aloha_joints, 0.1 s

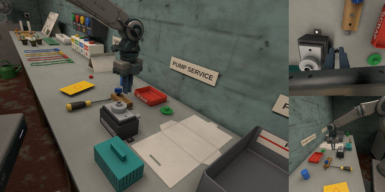R joints -6 24 5 93 -3 63 -107, 570 85 117, 0 0 -100, 88 48 0, 9. Torso joints 408. Base. Camera 403 -480 400, 35 82 -46, 93 -35 10
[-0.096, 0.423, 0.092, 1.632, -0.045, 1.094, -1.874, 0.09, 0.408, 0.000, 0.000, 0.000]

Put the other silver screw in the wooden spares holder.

[-0.165, 0.496, 0.108, 1.582, -0.059, 1.068, -1.787, 0.00, 0.408, 0.000, 0.000, 0.000]
